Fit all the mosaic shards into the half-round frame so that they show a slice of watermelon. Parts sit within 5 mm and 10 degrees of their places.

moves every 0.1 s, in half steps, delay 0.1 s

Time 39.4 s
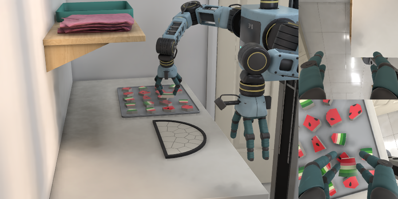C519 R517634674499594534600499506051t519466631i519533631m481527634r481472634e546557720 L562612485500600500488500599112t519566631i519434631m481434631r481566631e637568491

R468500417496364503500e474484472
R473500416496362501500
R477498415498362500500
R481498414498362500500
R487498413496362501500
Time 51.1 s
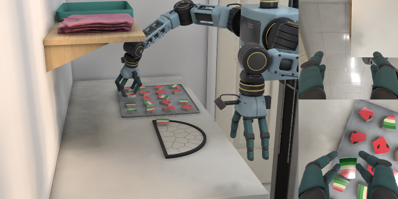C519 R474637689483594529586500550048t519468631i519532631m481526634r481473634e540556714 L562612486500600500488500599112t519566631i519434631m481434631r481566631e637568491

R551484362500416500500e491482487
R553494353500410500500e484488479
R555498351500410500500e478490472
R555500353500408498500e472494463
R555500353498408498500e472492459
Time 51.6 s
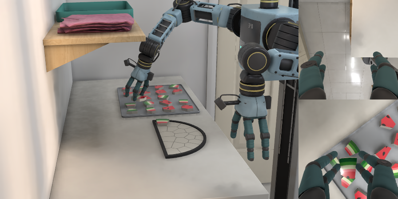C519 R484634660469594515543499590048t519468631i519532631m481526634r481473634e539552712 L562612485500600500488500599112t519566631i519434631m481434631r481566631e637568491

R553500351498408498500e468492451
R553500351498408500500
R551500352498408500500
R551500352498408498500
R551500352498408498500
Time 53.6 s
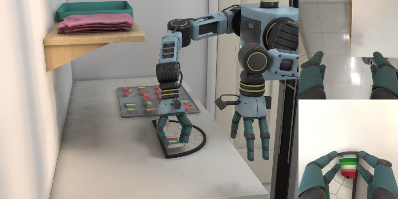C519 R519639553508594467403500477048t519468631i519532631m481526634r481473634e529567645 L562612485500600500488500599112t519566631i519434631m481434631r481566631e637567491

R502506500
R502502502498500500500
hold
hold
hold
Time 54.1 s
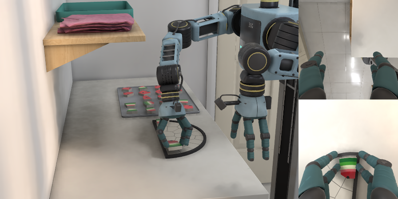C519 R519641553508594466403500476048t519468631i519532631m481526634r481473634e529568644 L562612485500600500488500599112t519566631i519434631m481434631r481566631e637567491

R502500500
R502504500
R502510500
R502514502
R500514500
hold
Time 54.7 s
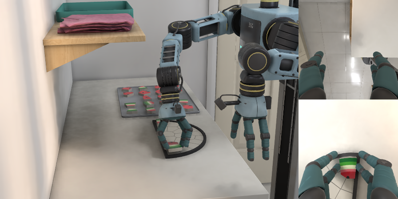C519 R519642552508594466403500477048t519468631i519532631m481526634r481473634e530569644 L562612485500600500488500599112t519566631i519434631m481434631r481566631e637567491

R498504498
R500502498
R500500498
hold
hold
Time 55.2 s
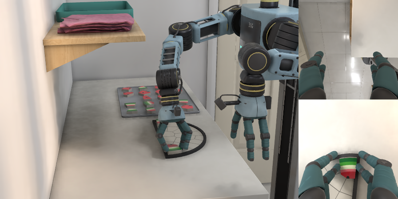C519 R518644552508594466403500477048t519468631i519532631m481526634r481473634e530570642 L562612485500600500488500599112t519566631i519434631m481434631r481566631e637567491

hold
Rm500493499r500507499
Rm500501500r500501500
Rt500498500i500502500m500502500r500498500
Rt500495500i500505500m500504499r500496499
Rt500498500i500502500
Rt500501500i500499500m500503499r500497499
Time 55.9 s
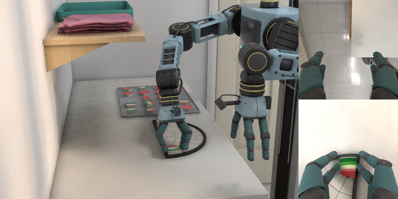C519 R518644552508594466403500477053t519465631i519534631m481529634r481470634e530570642 L562612485500600500488500599112t519566631i519434631m481434631r481566631e637567491

Rt500503500m500507499r500494499
Rm500504499r500497499
Rm500502499r500499499
Rm500499499r500502499
R502490502t500503499i500496499m500495498r500505498
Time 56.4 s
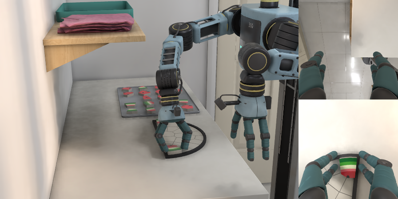C519 R518644552508594466403500477049t519467631i519533631m481534632r481466632e530570642 L562612485500600500488500599112t519566631i519434631m481434631r481566631e637567491

R502472502t500501500i500499500m500498499r500502499
R498458511500510500500
R489452527500530500500
R475460552500560500500
R462472579500594500500
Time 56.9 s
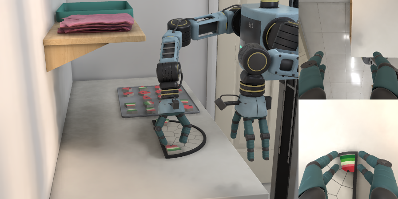C519 R517637554504594465401499486047t519468631i519532631m481531631r481469631e529567645 L562612485500600500488500599112t519566631i519434631m481434631r481566631e637567491

R456484598500618500500
R453492607500630500500
R454496609500636498500e495446546
R452498609500638500500e498460533
R452500609500638500500e500470522
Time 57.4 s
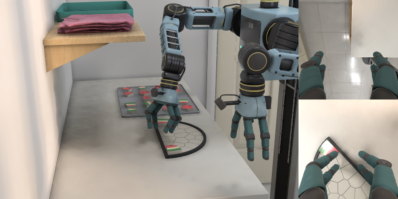C519 R506635576475594476432500573047t519468631i519532631m481531631r481469631e525553660 L562612485500600500488500599112t519566631i519434631m481434631r481566631e637568491

R454498611500638500500
R457500612502638500500
R457498612502638500500
R459500612502638500500
R459500614502638500500
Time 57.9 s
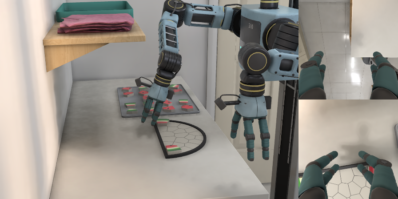C519 R497635597466594504514501599047t519468631i519532631m481531631r481469631e525550664 L562612485500600500488500599112t519566631i519434631m481434631r481566631e637568491

R461500615502638500500e498510519
R462500617502638500500e498508521
R464500619502638500500e497514527
R466500619502638500500e498518533
R469500622502638500500
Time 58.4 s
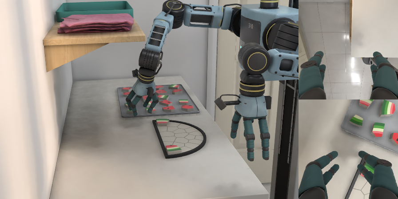C519 R489635622485594530590501543047t519468631i519532631m481531631r481469631e524552669 L562612485500600500488500599112t519566631i519434631m481434631r481566631e637568491

R471498624502638500500
R473498625502636500500
R476500627500636498500
R478500629500636500500
R480500630500636500500
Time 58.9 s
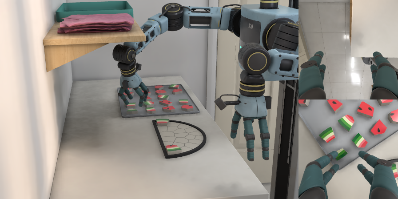C519 R483635647518594528585500447047t519468631i519532631m481531631r481469631e525556681 L562612485500600500488500599112t519566631i519434631m481434631r481566631e637568491

R487502621502626500500
R490506604502606500500
R495512578502578500500
R498518551500552500500
R499520529500530500500
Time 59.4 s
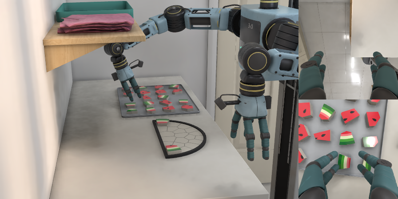C519 R481637670534594506519500402047t519468631i519532631m481531631r481469631e529560695 L562612485500600500488500599112t519566631i519434631m481434631r481566631e637568491

R500520512
R501514506
hold
R502502502
hold
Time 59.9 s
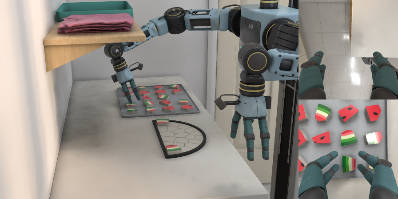C519 R480640671534594504512500401047t519468631i519532631m481531631r481469631e529562696 L562612485500600500488500599112t519566631i519434631m481434631r481566631e637568491

hold
R504510499500498502500
R506522499
R506528499
R504526501
R502518502
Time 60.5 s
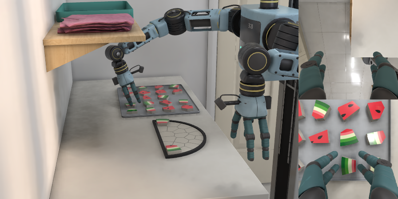C519 R481643671534594505513500401047t519468631i519532631m481531631r481469631e529563695 L562612485500600500488500599112t519566631i519434631m481434631r481566631e637568491

R502512502
hold
hold
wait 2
Rm500489501r500512501
hold
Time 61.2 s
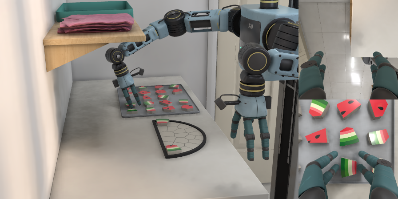C519 R481645671533594505513500401047t519468631i519532631m481531631r481469631e529564695 L562612485500600500488500599112t519566631i519434631m481434631r481566631e637568491

Rm500488500r500512500
Rm500487499r500514499
Rm500486499r500515498
Rm500486498
Rr500515497
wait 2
R502482502
R504464497500496500500
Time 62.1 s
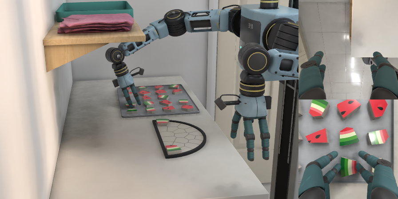C519 R481645671533594505513500401047t519468631i519532631m481526634r481474634e529564695 L562612485500600500488500599112t519566631i519434631m481434631r481566631e637568491

R508446478500480500500
R519440451500458500500e496458491 Le496500499
R534450414500424500500e490456471
R548466381500394500500
R556482359500374500500
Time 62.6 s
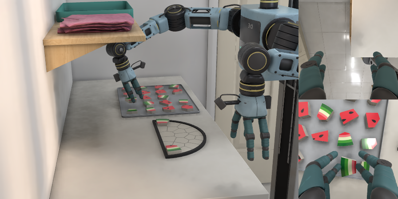C519 R483636664531594511534500406047t519468631i519532631m481526634r481474634e528558695 L562612486500600500488500599112t519566631i519434631m481434631r481566631e637568491

R561492352500368500500
R563498349500366500500
R563500351498366498500
R563500353498366498500
R564498355498366498500
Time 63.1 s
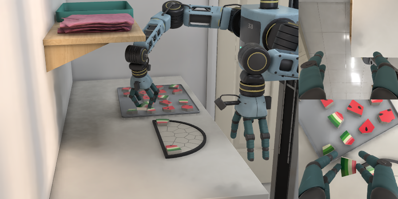C519 R495634634509594533596501472047t519468631i519532631m481526634r481474634e524553678 L562612485500600500488500599112t519566631i519434631m481434631r481566631e637568491

R564498357498364500500
R562498358498364500500e507488409
R562500358498366500500
R560500358498366498500
R560500360498366498500
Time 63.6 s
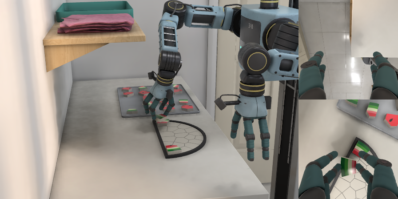C519 R507634603478594525576500565047t519468631i519532631m481526634r481474634e525551659 L562612485500600500488500599112t519566631i519434631m481434631r481566631e637568491

R558498360498364498500
R557498361498364498500
R555500365498368500500
R548506381498384500500
R538512403496406501500
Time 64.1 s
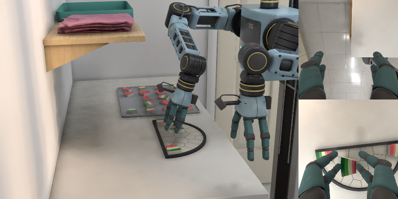C519 R519634573468595497488499599047t519468631i519532631m481526634r481475634e529553645 L562612485500600500488500599112t519566631i519434631m481434631r481566631e637568491

R524522434496436499500
R513528461496460499500
R505528483498480498500
R501522496
R500512500
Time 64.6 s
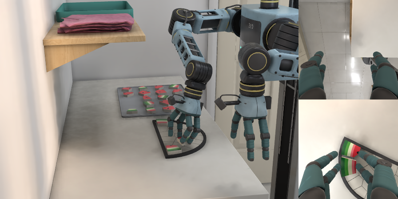C519 R524638558473595482444500583047t519468631i519532631m481526634r481475634e531557639 L562612485500600500488500599112t519566631i519434631m481434631r481566631e637568491

hold
hold
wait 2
R501504504
R503508504500498500500
R503514504
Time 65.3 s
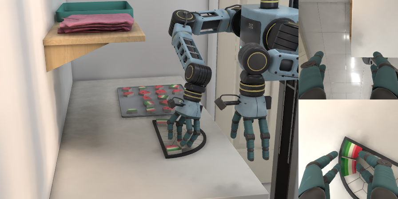C519 R524640558474595481443501582047t519468631i519532631m481526634r481475634e531559638 L562612485500600500488500599112t519566631i519434631m481434631r481566631e637568491

R502516502
R502514502
R502510500500502500500
R502506498
R502502498500504500500
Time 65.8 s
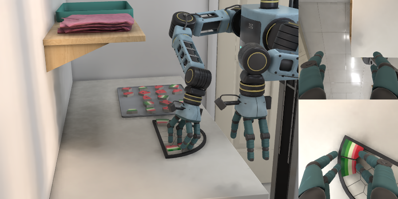C519 R524644558474595481443500582047t519468631i519532631m481526634r481475634e531561638 L562612485500600500488500599112t519566631i519434631m481434631r481566631e637568491

hold
hold
R500500502
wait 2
Rm500493499r500507499
Rm500501500r500501500
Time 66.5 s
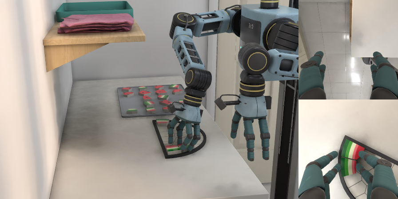C519 R524644557474595482444501583047t519468631i519532631m481526634r481475634e532561637 L562612485500600500488500599112t519566631i519434631m481434631r481566631e637568491

Rt500498500i500502500m500502500r500498500
Rt500495500i500505500m500504499r500495499
Rt500498500i500502500
Rt500502500i500499500r500496500
Rt500503500m500506499r500493499
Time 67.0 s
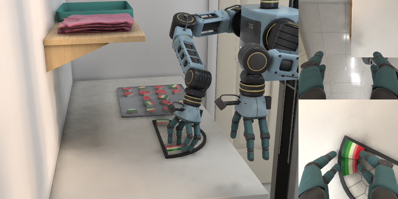C519 R524644557474595482444500583053t519465631i519534631m481531633r481471633e532561637 L562612485500600500488500599112t519566631i519434631m481434631r481566631e637568491

Rm500504499r500495499
Rm500501498r500498498
Ri500499500
R502490502t500495500i500504500m500503499r500497499
R502474502
R501460514
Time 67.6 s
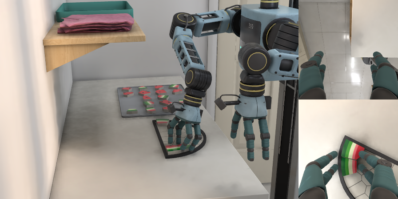C519 R524643557474595482444500583051t519466631i519534631m481534631r481466631e532560637 L562612485500600500488500599112t519566631i519434631m481434631r481566631e637568491

R499454537500496500500
R494460573500492500500
R489472612500488500500e467452602
R487484641500486500500
R487492655500484500500
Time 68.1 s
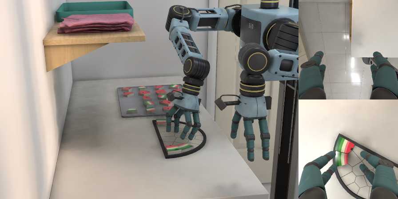C519 R523636567474595480441500581057t519463631i519536631m481537631r481464631e528554647 L562612485500600500488500599112t519566631i519434631m481434631r481566631e637568491

R488496661500484500500
R489498663502484500500
R489500663502484500500e518474653
R488502661502484500500e534476652
R488500661502484500500e551486657
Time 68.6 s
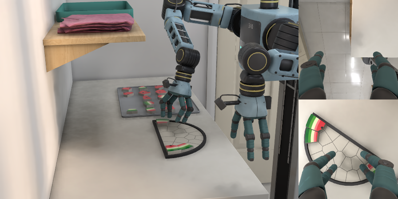C519 R520635603476594477431500572057t519463631i519536631m481537631r481464631e527545685 L562612485500600500488500599112t519566631i519434631m481434631r481566631e637568491

R488500659500484500500e572520673
R488500659500484500500e599556685
R488502661500484500500e623572674
R489502663502484500500e644566653
R487502665502484500500e654558623
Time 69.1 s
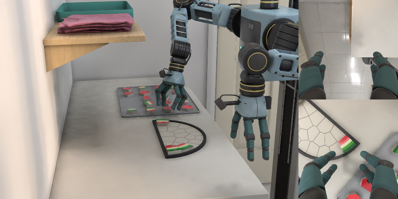C519 R517635635479594473423501564057t519463631i519536631m481537631r481464631e548554722 L562612485500600500488500599112t519566631i519434631m481434631r481566631e637568491

R489502663502484500500
R487502663502484500500
R487502663502484502500
R487502663502484502500
R488506651502484500500
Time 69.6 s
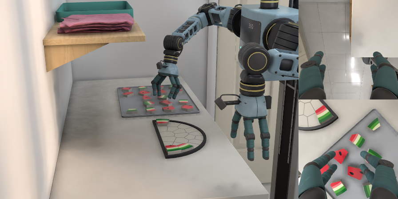C519 R514635665481594471417500555057t519463631i519536631m481537631r481464631e573561736 L562612485500600500488500599112t519566631i519434631m481434631r481566631e637568491

R492510628500486500500
R494516597
R496520564502494500500
R499522537
R499520518
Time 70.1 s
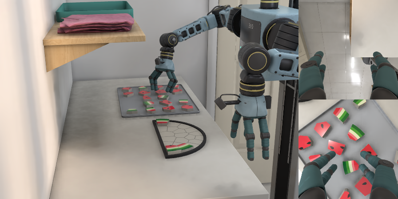C519 R512637690484594469412500548057t519463631i519536631m481537631r481464631e587564738 L562612486500600500488500599112t519566631i519434631m481434631r481566631e637568491

R502514508
R500508502
hold
hold
hold
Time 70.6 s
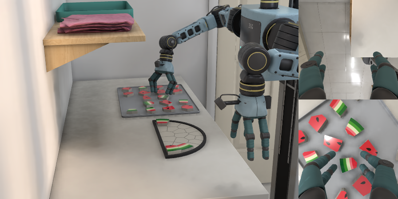C519 R511640692484594470412500547057t519463631i519536631m481537631r481464631e587564738 L562612486500600500488500599112t519566631i519434631m481434631r481566631e637568491

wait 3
R502500500
hold
hold
R500510500
R500520498
R500526500
R500524500
R502516500498500502500
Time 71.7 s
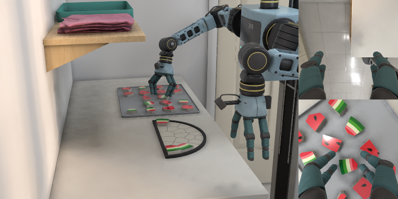C519 R511643692484594470412500547057t519463631i519536631m481537631r481464631e585564738 L562612485500600500488500599112t519566631i519434631m481434631r481566631e637568491

R502510500
hold
R502502502500500500500
hold
hold
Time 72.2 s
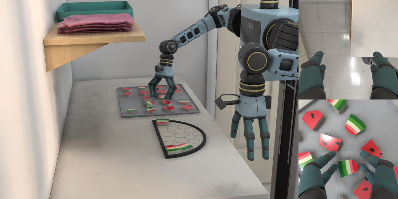C519 R511645692484594470412500547057t519463631i519536631m481537631r481464631e585564738 L562612485500600500488500599112t519566631i519434631m481434631r481566631e637568491

R500498500m500485500r500514500
hold
Rm500485500r500514500
Rm500484498r500516498
Rm500483497r500517498
hold
Rr500516497
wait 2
R502482500
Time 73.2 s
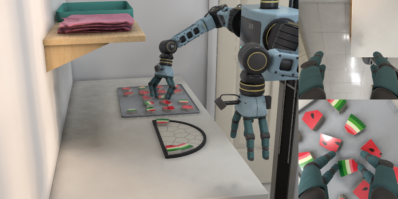C519 R511645692484594470412500547057t519463631i519536631m481531633r481469633e584564738 L562612485500600500488500599112t519566631i519434631m481434631r481566631e637568491

R501464496
R506446476500502500500
R511440449500504500500
R516450405500506500500
R520468370500510500500
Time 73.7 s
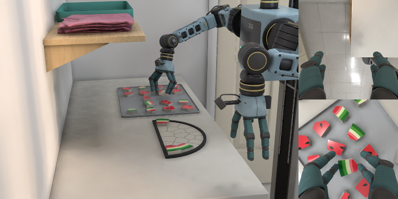C519 R512636685483594470413500549057t519463631i519536631m481531633r481469633e585563738 L562612486500600500488500599112t519566631i519434631m481434631r481566631e637568491

R525484346500510500500
R526492338500512500500
R529498335498512500500e370482458
R529498333498512500500e356482438
R529500335498512500500e347482414
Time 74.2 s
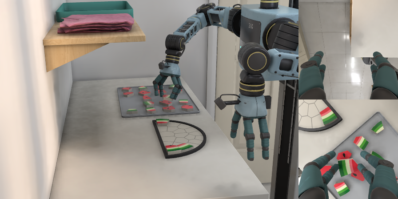C519 R517634652481594473417499556057t519463631i519536631m481531633r481469633e562560731 L562612485500600500488500599112t519566631i519434631m481434631r481566631e637568491

R529500335498510500500e348488389
R529498335498512500500
R529498333498512500500
R529498333498512500500
R529498333498512500500
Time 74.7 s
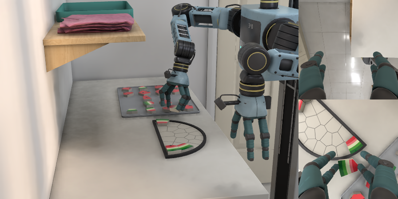C519 R522634621479594475422499563057t519463631i519536631m481531633r481469633e538559711 L562612485500600500488500599112t519566631i519434631m481434631r481566631e637568491

R529498335498512500500e436520325
R529500335498512500500e456516325
R529500335498510500500
R530500339498510500500
R526504359498510500500
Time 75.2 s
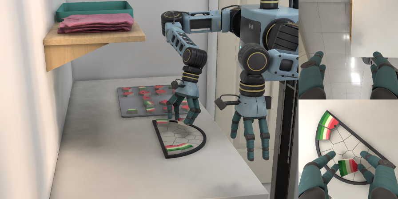C519 R528634583477595477428499570057t519463631i519536631m481531633r481469633e524563668 L562612485500600500488500599112t519566631i519434631m481434631r481566631e637568491

R521512386496508501500
R513520422496506501500
R509528453
R504528477
R502522491
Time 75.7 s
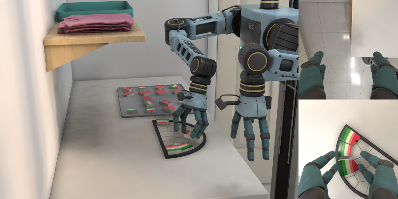C519 R531638566476594477431500572057t519463631i519536631m481531633r481469633e526567652 L562612485500600500488500599112t519566631i519434631m481434631r481566631e637568491

R500514500
R500506502500500500500
hold
hold
hold
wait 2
